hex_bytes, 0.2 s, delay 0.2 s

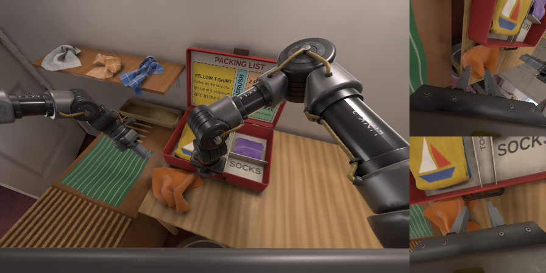R 9 563 276, -2 99 15, 95 7 -29, 42. L -239 566 344, 57 78 -26, 72 -63 -28, 31. Base. Head 0 52. Camera 685, 0 79 62, 100 0 0

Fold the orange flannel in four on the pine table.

7A67D68C68008008009ED81078784478377D8A5B8E800800800800800
